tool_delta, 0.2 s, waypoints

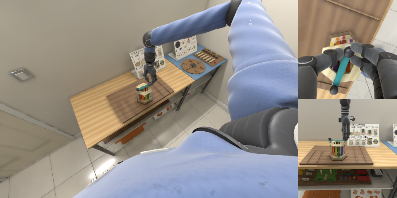R 6 672 652, 0 100 0, 77 0 -64, 13, tips 0 -18 176, 15 16 178, -15 18 177. Base. Head -20 55. Camera 886, 0 82 57, 100 0 0

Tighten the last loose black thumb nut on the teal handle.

R500500501500500500511t500494500i500507500m500507500 B500500500 E501500
